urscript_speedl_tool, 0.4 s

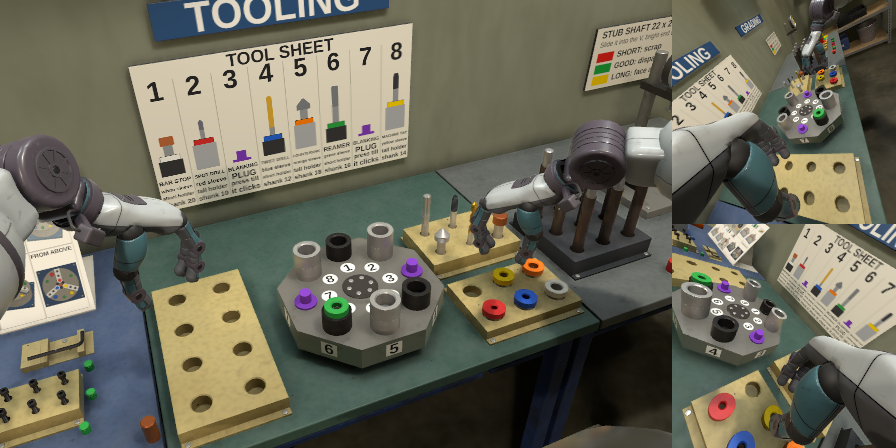R 288 651 835, 1 100 0, -78 1 62, 45, tips 21 25 153, 33 91 154, 9 91 154. L -262 519 610, -1 100 0, -59 0 -81, 56, tips 21 -20 153, 34 -96 155, 9 -96 155. Base. Camera 766, -2 57 82, 100 4 0

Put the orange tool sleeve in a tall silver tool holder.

speedl(in_tool([-0.162, -0.084, 0.062, 0.00, 0.00, 0.00]), a=5) # right
rq_move(158) # right
set_thumb([0.000, 0.000, 0.000]) # right
set_index([0.000, 0.000, 0.000]) # right
set_middle([0.000, 0.000, 0.000]) # right
speedl(in_tool([0.000, 0.000, 0.000, 0.00, 0.00, 0.00]), a=5) # left
rq_move(135) # left
set_thumb([0.000, 0.000, 0.000]) # left
set_index([0.000, 0.000, 0.000]) # left
set_middle([0.000, 0.000, 0.000]) # left
set_base([0.000, 0.000, 0.000])
